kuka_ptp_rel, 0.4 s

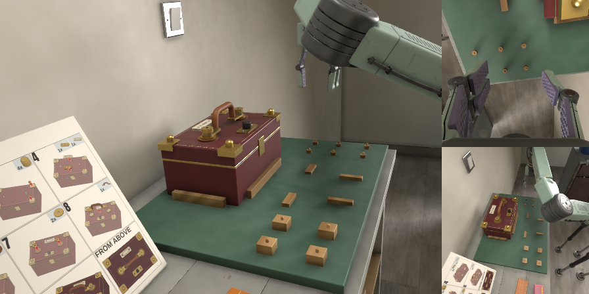R joints -40 114 69 105 61 102 23, 626 -144 1014, 0 0 -100, 99 -11 0, 70. Torso joints 591. Camera 333 851 1223, 48 -81 -34, -87 -48 -8

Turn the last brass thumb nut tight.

END
